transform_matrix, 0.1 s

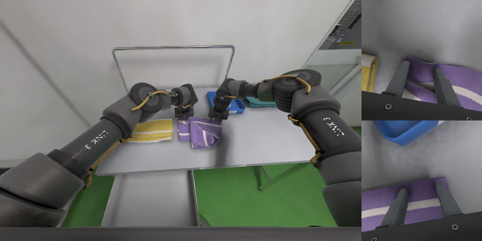R 665 -228 817, 21 -5 -98, -24 -97 0, 46. L 688 -18 819, 33 3 -94, 7 -100 0, 41. Base. Head 0 47. Camera 128 -1 1403, 68 0 -73, 0 -100 0
right matrix: 0.948 -0.240 0.208 0.665 -0.235 -0.971 -0.051 -0.228 0.214 -0.001 -0.977 0.817; gripper: 0.046
left matrix: 0.940 0.075 0.333 0.688 0.070 -0.997 0.027 -0.018 0.334 -0.002 -0.943 0.819; gripper: 0.041
base: 0.000 0.000 0.000
head: -0.001 0.822

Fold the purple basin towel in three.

right matrix: 0.949 -0.239 0.207 0.666 -0.233 -0.971 -0.052 -0.229 0.213 0.001 -0.977 0.815
left matrix: 0.907 0.075 0.413 0.689 0.066 -0.997 0.035 -0.019 0.415 -0.004 -0.910 0.819; gripper: 0.046
head: -0.003 0.822
